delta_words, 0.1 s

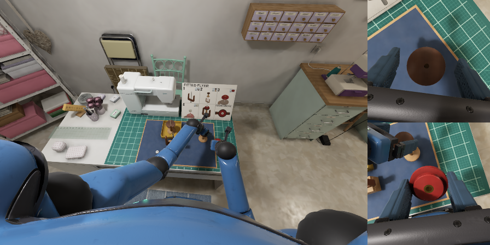R 193 708 335, 10 84 53, 98 0 -19, 57. L 151 830 500, 45 82 36, 63 0 -78, 88. Base. Camera 977, 0 83 56, 100 0 0

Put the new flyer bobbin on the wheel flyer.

R right 0 close 10 L left 1 down 17 away 1 close 7 B500500500
